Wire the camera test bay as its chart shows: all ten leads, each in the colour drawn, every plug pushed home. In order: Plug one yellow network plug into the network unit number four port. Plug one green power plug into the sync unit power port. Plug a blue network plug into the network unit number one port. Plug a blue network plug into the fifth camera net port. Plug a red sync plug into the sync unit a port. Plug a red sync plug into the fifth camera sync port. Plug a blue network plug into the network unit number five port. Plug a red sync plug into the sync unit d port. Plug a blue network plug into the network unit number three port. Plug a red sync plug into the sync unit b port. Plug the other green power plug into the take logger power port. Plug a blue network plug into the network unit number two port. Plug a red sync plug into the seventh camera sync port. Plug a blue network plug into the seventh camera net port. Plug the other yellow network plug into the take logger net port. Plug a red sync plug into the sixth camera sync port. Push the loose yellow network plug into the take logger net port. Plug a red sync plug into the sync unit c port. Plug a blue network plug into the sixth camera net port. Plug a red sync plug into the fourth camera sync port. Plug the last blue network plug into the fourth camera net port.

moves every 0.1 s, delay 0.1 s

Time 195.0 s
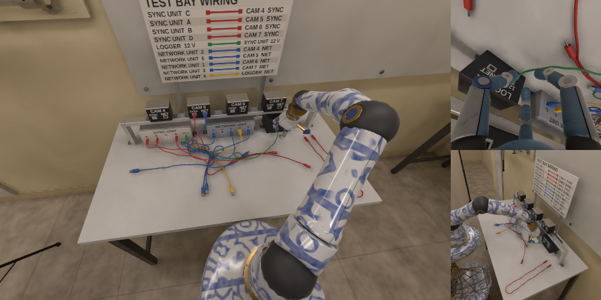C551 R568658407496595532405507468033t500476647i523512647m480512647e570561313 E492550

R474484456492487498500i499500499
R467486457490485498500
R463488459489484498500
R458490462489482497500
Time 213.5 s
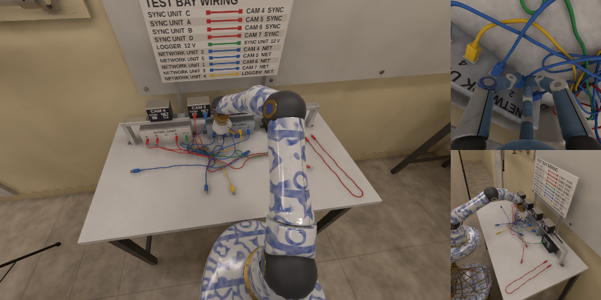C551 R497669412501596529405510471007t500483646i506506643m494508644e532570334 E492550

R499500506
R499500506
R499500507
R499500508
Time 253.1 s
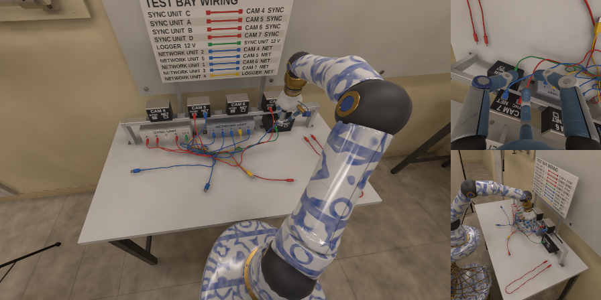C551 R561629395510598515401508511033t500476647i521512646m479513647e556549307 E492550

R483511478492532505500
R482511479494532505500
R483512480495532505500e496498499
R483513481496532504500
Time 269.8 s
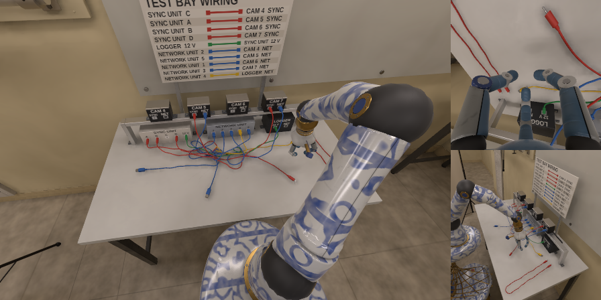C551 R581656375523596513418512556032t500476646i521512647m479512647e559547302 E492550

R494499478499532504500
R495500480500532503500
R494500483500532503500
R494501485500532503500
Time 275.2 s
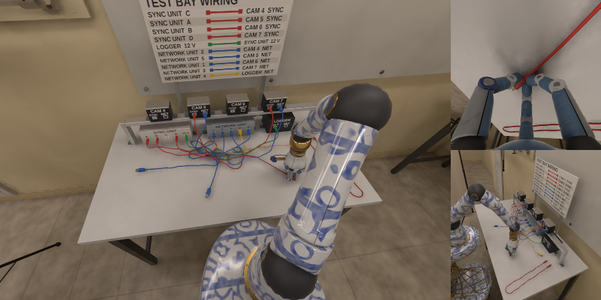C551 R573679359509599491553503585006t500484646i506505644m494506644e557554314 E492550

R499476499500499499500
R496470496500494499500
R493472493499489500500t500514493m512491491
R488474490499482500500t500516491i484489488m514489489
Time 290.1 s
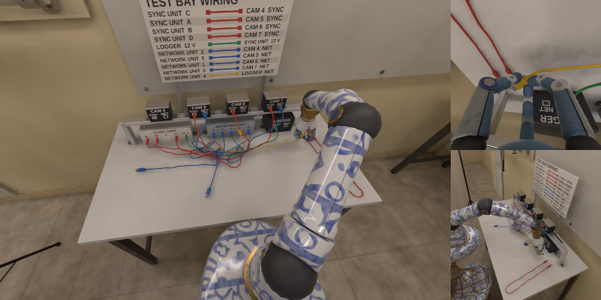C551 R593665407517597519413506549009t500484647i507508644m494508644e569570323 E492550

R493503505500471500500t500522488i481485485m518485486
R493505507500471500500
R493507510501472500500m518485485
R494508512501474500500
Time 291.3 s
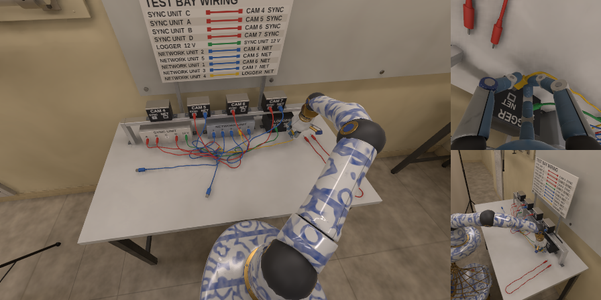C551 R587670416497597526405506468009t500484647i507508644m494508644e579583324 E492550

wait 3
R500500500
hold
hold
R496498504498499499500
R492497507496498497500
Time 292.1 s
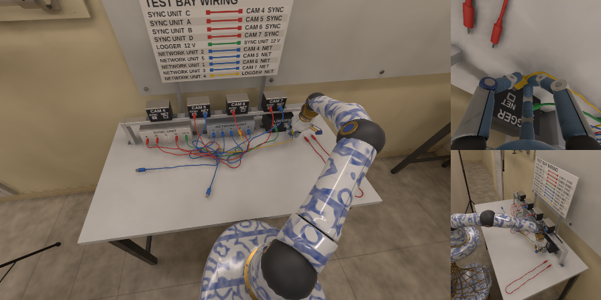C551 R587671416497597526406506467009t500484647i507508644m494508644e579583324 E492550

R490496509496498496500
R492495509496498496500
R495497508497499497500
R497500507
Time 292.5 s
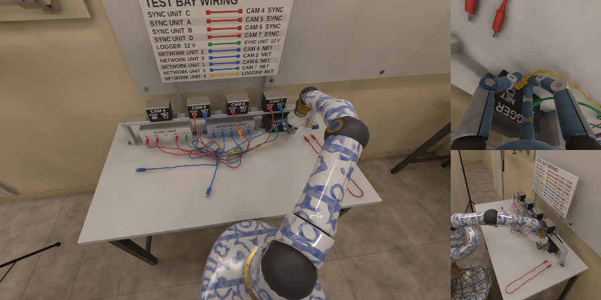C551 R583669420501598519407508464009t500484647i507508644m494508644e573587330 E492550

R498501506
R497501505
R498501505
R498501505502500500500
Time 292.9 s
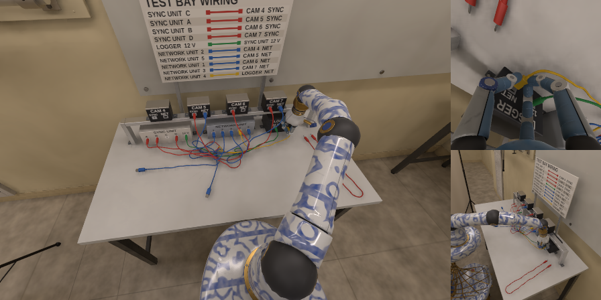C551 R582669422502598519407508464009t500484647i507508644m494508644e571589332 E492550

R499500504506499501500
R499498502510499502500
R500498501509500501500t500519490i485488489m514487489
Rt500521489i483486487m516486487
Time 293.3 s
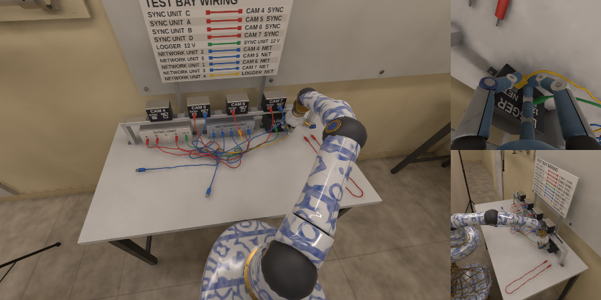C551 R582669424500596529407511465009t500484647i507508644m494508644e574585329 E492550

Rt500523488i480485485m518485485
Rt500523487
Ri479484484m519484484
R499499504t500524486i479484483m520483483
R499499506
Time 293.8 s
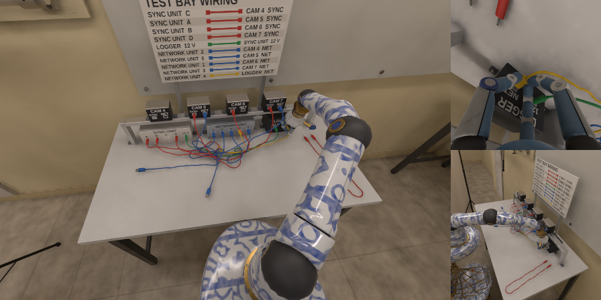C551 R582669423501596529407511465008t500484647i507508644m494508644e574585329 E492550

R499499507
R498499507
R498499508
R498500509
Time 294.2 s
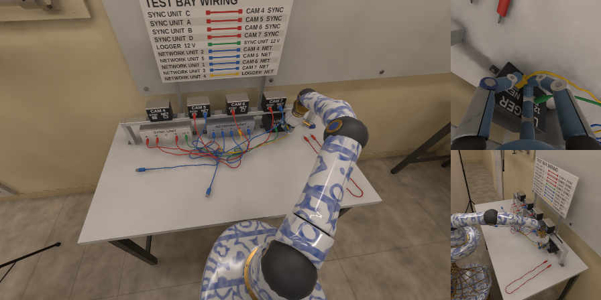C551 R582669425501596529407511465008t500484647i507508644m495509644e574586330 E492550

R499500509
R499500508
hold
hold
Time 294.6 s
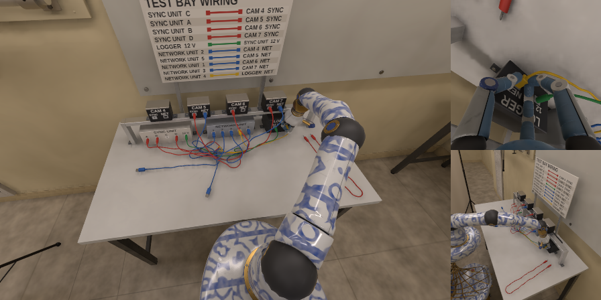C551 R582669427500596530407511464009t500485647i508508644m496509643e573587331 E492550

hold
R500500503
R501500499
R501500498
R501500499
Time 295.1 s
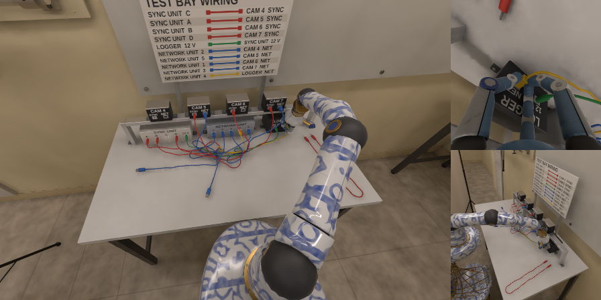C551 R582669425500595530407511465008t500484647i507508644m495509644e574586329 E492550

hold
Rt500519490i484487489m514486489
Ri485488489m514488489
Rt500514493i490491493m509491493
R500500501t500503497i502497499m498498499
R500499501t500496499i510502502m490502502
R500498500t500496500i511502503m488503503
R501495500t500496500i512502503m487502503
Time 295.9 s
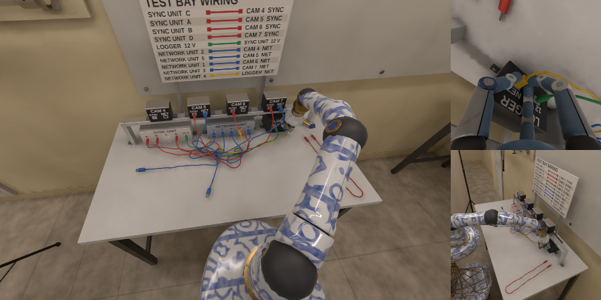C551 R582669425500595530407511465015t500482646i510510644m491510645e574586330 E492550

R500491500t500498500i510501502m489501502
R500486499i509500501m489500501
R501483496499500501500t500498500i509500501m487500501
R509487487498499501500t500497500i507501500m487500501
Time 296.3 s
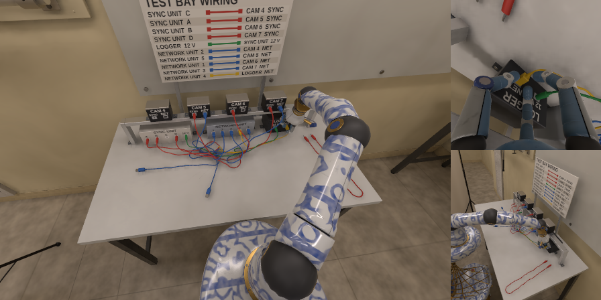C551 R582665425500595530407512465028t500479646i521511647m483512646e574583328 E492550

R517494477497498501500i500501500m489500501
R523498473496497500500i497500499m498500500e518494483
R526500475495496500500i496500500m505500500
R528501480494495501500m507500500
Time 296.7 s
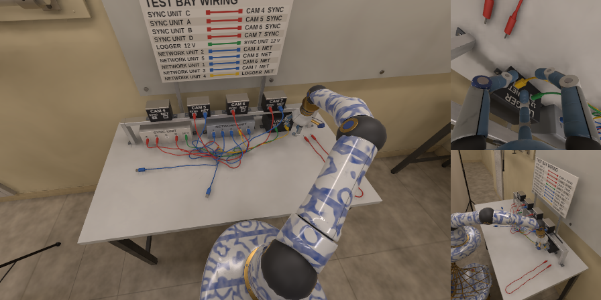C551 R589663416499597526408509461037t500476646i523512647m473512647e580580322 E492550

R529503484494495501500
R529504492494495500500
R527505499495495500500
R521506505495496500500
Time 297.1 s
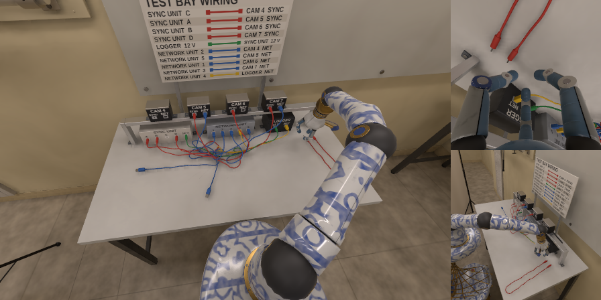C551 R601664410496598518412505454033t500476646i521512647m479512647e584587323 E492550

R515505507496497499500
R508503506
R505502504
hold
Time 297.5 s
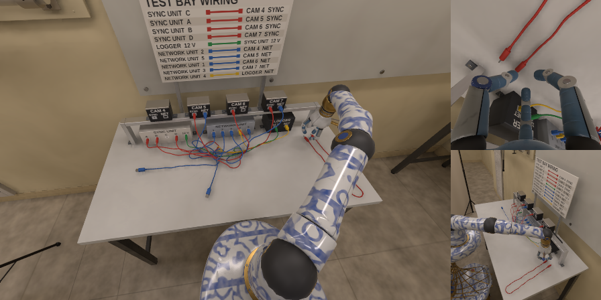C551 R607666412496599513413503450032t500476646i521512647m479512647e581596328 E492550

hold
R500499500500500500500
hold
hold
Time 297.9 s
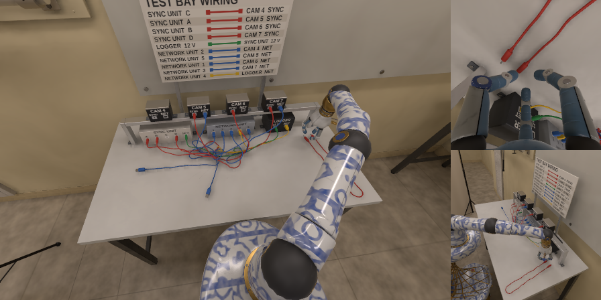C551 R607666412496599513413503450032t500476646i521512647m479512647e581596328 E492550

R500510501
R501520502500499500500
R501524502
R500520502
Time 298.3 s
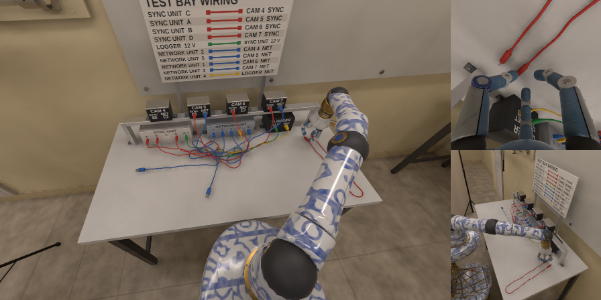C551 R607671413495599513414503450032t500476646i521512647m479512647e581600329 E492550

R499515501
R499511501
R500507501
R500504501t500502501i497498500m503498500
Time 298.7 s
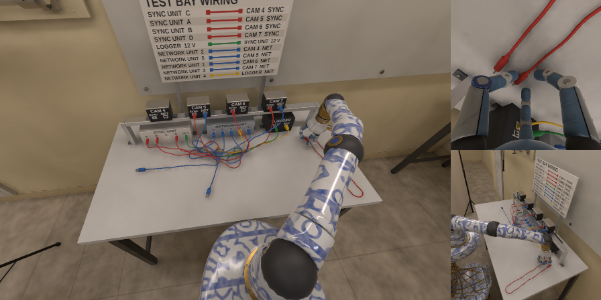C551 R607677413495599513414503449032t500476646i521512647m479512647e581603330 E492550

R500503501t500504501i495497500m505497500
R500504500t500505500m505497500
R500504500t500506499i496498500m505497499
R500505500t500506500i497498501m505497500
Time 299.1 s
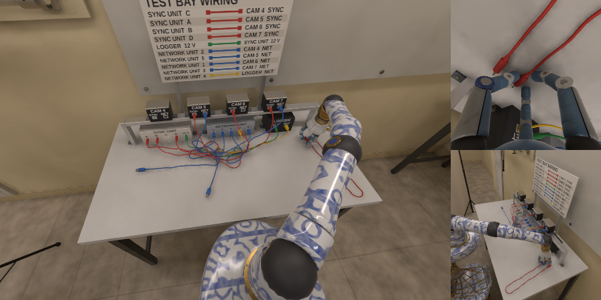C551 R607678413496599513414503449022t500480647i516509646m484509647e581603331 E492550

R500505501t500505500i497498501m505497500
R500506501t500499500i502501501m505497500
Rt500504499i499499500m504498498
Rt500510496i492495496m511493494
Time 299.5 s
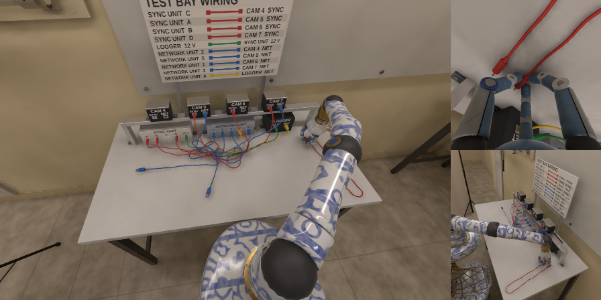C551 R608678413496599513414503449014t500484647i512507645m488507648e581604331 E492550

Rt500515493i485491492m517490489
Rt500516492i484490490m518488487
hold
Rm513489490
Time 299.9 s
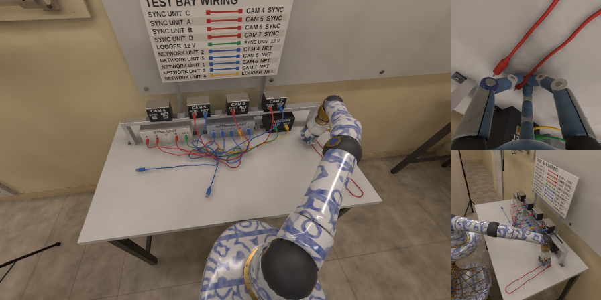C551 R608679414496599514414504449007t500486646i508507644m494507644e581604331 E492550

Ri488491492
hold
R498504500t500518491i485489489m515487488
R498503500t500520489i482487486m518485485
R498502500i481487486m519485485
R498501500t500521488m519485484
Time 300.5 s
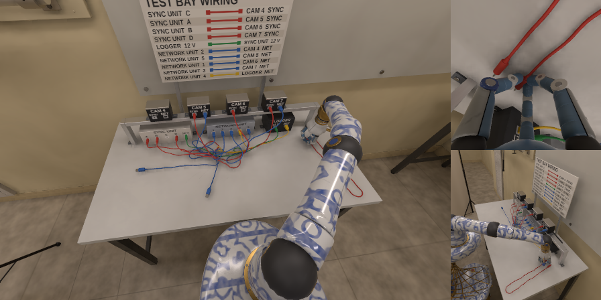C551 R608679414496599514414504450006t500486646i507506643m495507644e581604331 E492550

R499499500
R499488499
R498476498t500519490i484489488m516487487
R494471492500498500500t500515493i489491492m512489491
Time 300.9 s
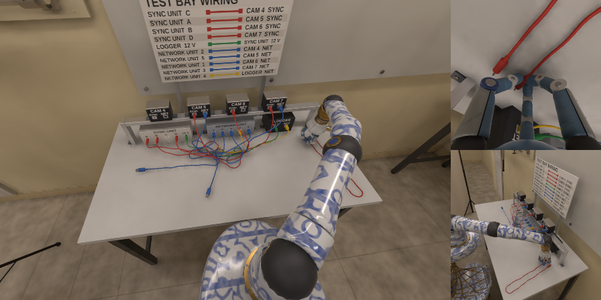C551 R607676413496599513414503449005t500486646i507506643m495507644e581600330 E492550

R488475486501497501500
R481479477502495501500t500516492i487490491m513488490
R474482469502494501500t500519490i485489489m516487488
R468484463502493502500t500521488i482488486m518485485e511455461
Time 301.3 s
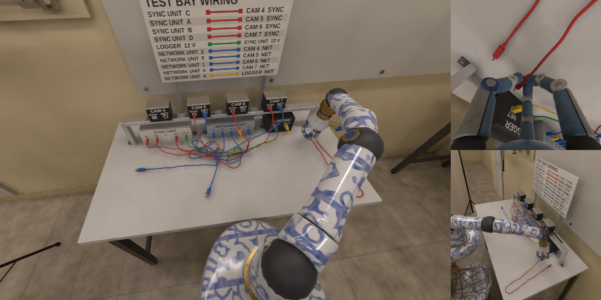C551 R601666406495599515417504445006t500486647i507506644m495507644e585583319 E492550

R465486460502492502500t500522487i481487485m519485484
R463487462502491502500
R460489467501491502500
R456491473500490502500
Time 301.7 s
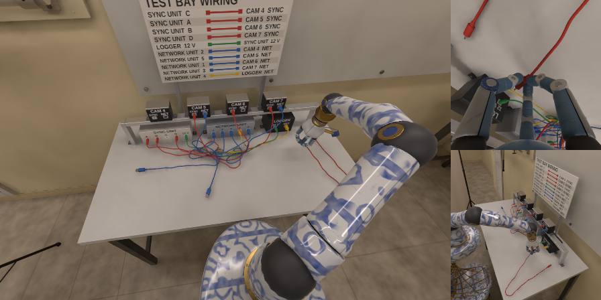C551 R586661391492598518423506436005t500486646i507506643m495507644e585566304 E492550

R452493478500490502500
R449494483500490502500
R448495485499490501500
R447495486499489501500
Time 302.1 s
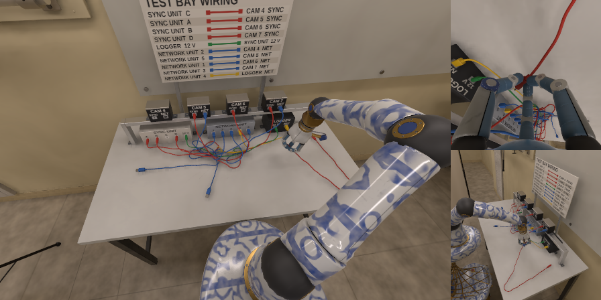C551 R566658383488598518433505426005t500487646i507506643m495507644e579558300 E492550

R446495487499489501500
R446495487499490501500
R447495487500490501500t500519490i484488488m516486487
R449495486500490501500t500517491i486490490m514487489
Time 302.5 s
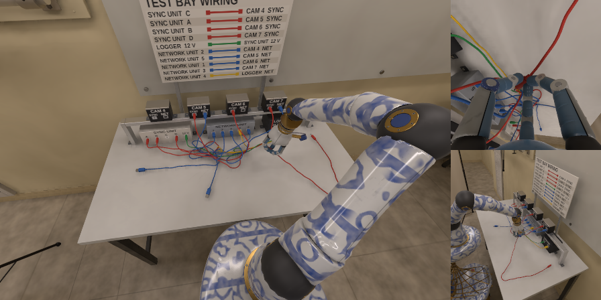C551 R547656378486598515443505418005t500487646i507506643m495507644e574554301 E492550

R451495484500491500500t500515492i488491492m512488491
R454496479500492500500
R458496474500493501500
R462495469499495501500
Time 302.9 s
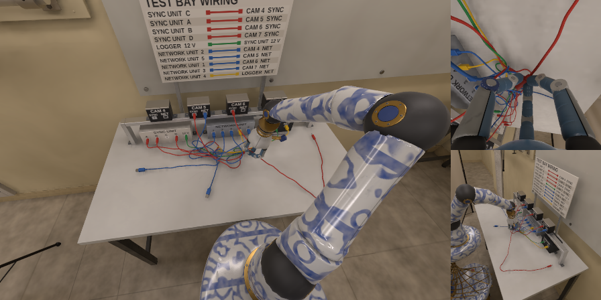C551 R526655371485598514454505411006t500486646i507507644m495507644e566550301 E492550

R465496467499496501500t500518490i485489489m515487488
R464497466500497501500t500520489i483488487m517486486
R463497468500497501500t500522488i481486485m519484484
R460498472500497501500
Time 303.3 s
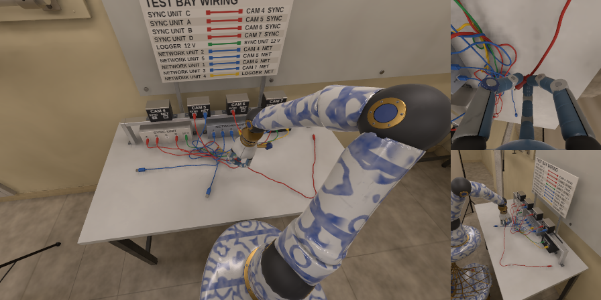C551 R508653356483598513460505408005t500486646i507506644m495507644e555542295 E492550

R457500476499496501500
R455501481499496501500
R453501485500496502500
R452502488500496502500
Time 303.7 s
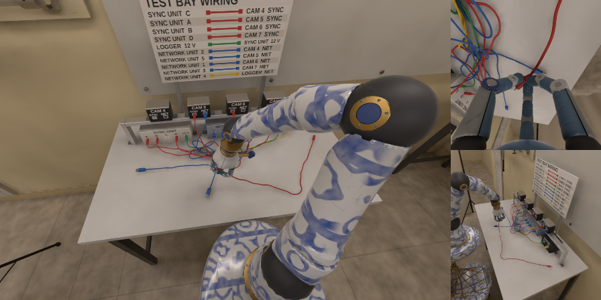C551 R490653347482598512465505406005t500487647i507506644m495507644e546541297 E492550

R451503492500496501500
R451504497500496501500
R451504500500497501500
R452504505500497501500
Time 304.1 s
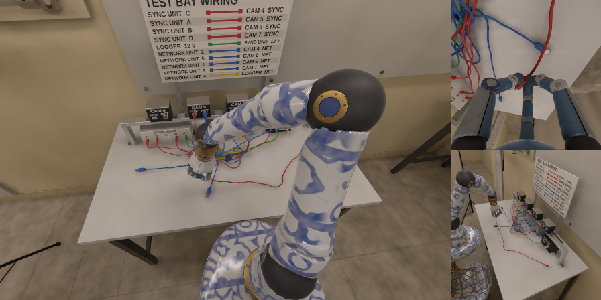C551 R470654345480597511470505405005t500487647i507506644m495507644e535544306 E492550

R452505509501497501500
R453506512501497501500
R454506514501497501500
R455507518501496501500
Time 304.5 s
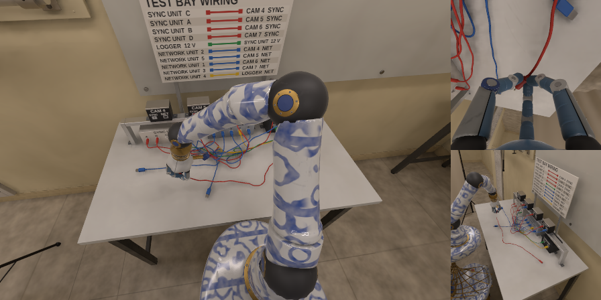C551 R450657349479597510474505403005t500487647i507506644m495507644e523552317 E492550

R456507521501497501500
R457508524501497501500
R459508526501497501500
R461508529501498501500
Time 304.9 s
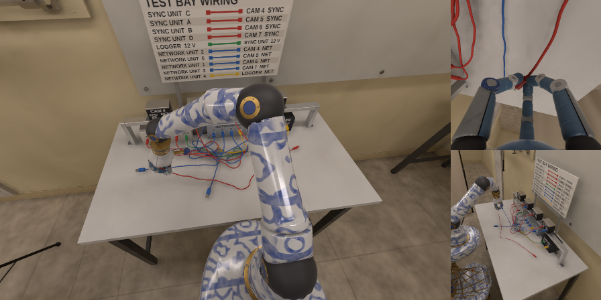C551 R431660358478597509479505402005t500487647i507506644m495507644e510564327 E492550

R463508531501498502500
R464508534
R468508535
R476507532502503501500
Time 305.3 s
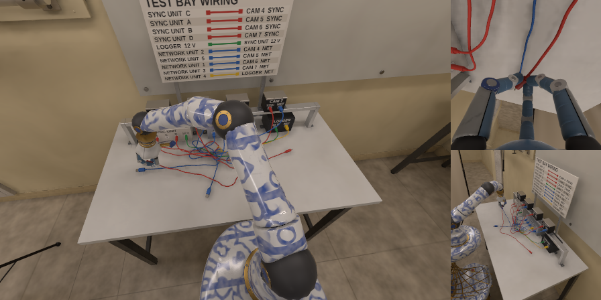C551 R416663371477597508482504402005t500487647i507506644m495507644e498580332 E492550

R486506529502508501500
R500503523501515501500
R512501518501522501500
R522500515501527501500t500519489i484488488m517486486e510487499
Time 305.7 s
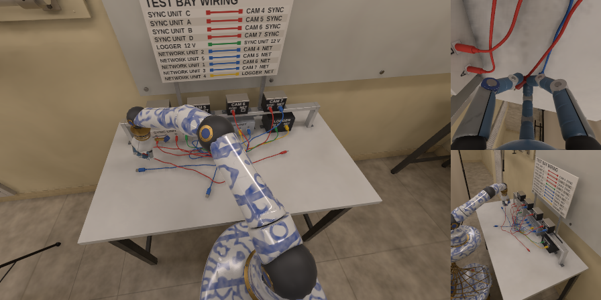C551 R412666381478597512467505406005t500487647i507506644m495507644e493585332 E492550

R527500513501530500500t500517491i487490491m514487489e511485498
R526502513500530500500t500519490i484488489m516486487e506487497
R523504513500529500500t500521488i482487486m519485485e501491496
R519507516500528500500t500522487i481486484m520484483
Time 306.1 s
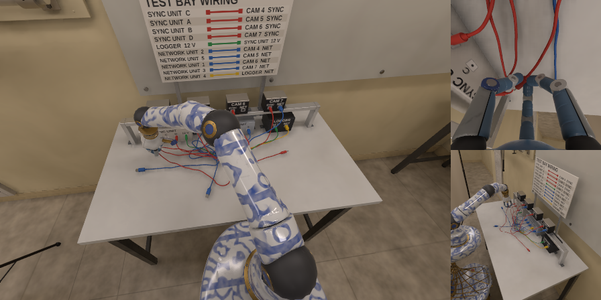C551 R421666386484597520436505424005t500486647i507506644m495507644e496581331 E492550

R517508518500527499500i481486485
R513508517500524499500
R511507515500520500500t500520489i483488488m517486486
R508506510500514500500t500516492i488490492m513488490
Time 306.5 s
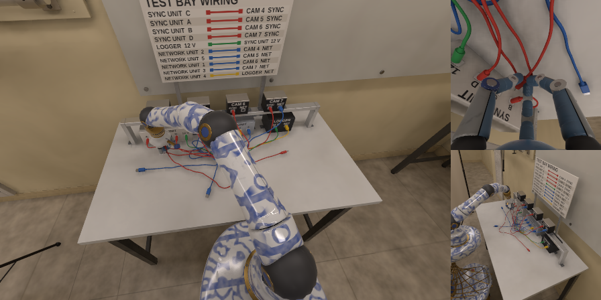C551 R429670394494597525410505457005t500486647i507506644m495507644e493583331 E492550

R505503507501509500500i488490491
R502501503501505499500i487490491
R501500501
R500500500500500500500
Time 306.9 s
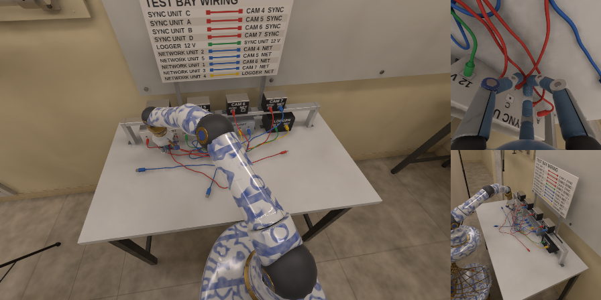C551 R431671396497597526406505468006t500486647i507506644m495507645e492584331 E492550

hold
hold
R497498504499502500500
R493495508497505500500
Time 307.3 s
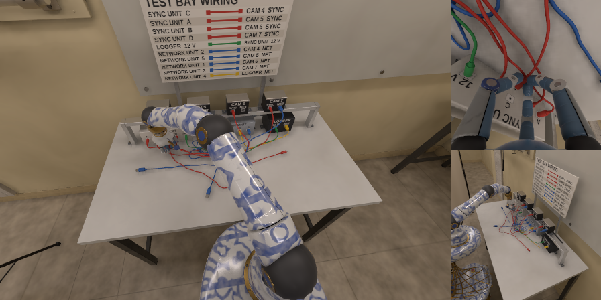C551 R431671396497597526406506468006t500486647i507506644m495507645e492584331 E492550

R492495509496506499500
R493495509497506499500
R495497507
R497499506499501500500
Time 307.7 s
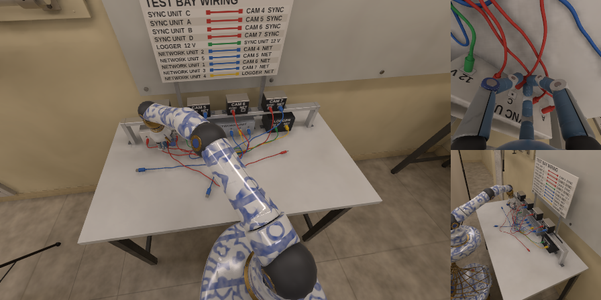C551 R428669400499598521403505475006t500486647i507506644m495507645e485595331 E492550

R498501506
R497502506
R497502506501500500500
R498501505502500500500
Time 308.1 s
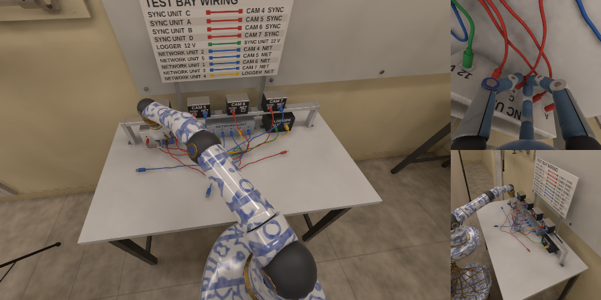C551 R427669402499598520403504475006t500486647i507506644m495507645e483601331 E492550

R498499504507497501500
R498497502510495501500
R500496500508496501500t500518491i486490490m514488489
Rt500520489i484488488m517486486
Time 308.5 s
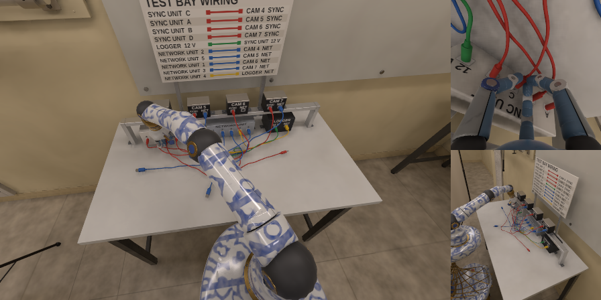C551 R426669404498596528404506472006t500486647i507506644m495507645e485595331 E492550

Rt500522487i482487485m519485484
Rt500523487i481486485m520484483
R500500501t500524486i480486484m521484482
R500500503t500524485i479485483m522483481
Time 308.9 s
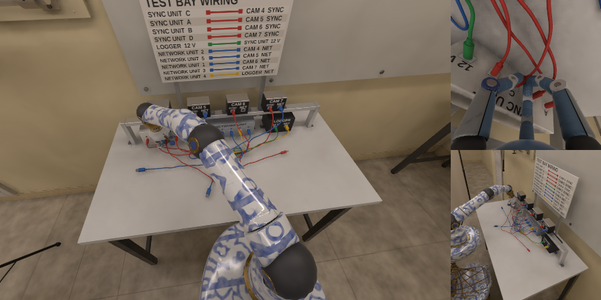C551 R426669404497595531404507471005t500486647i506506644m495507645e486592331 E492550

R500500505
R500500506t500524485
R500500506
R499499506
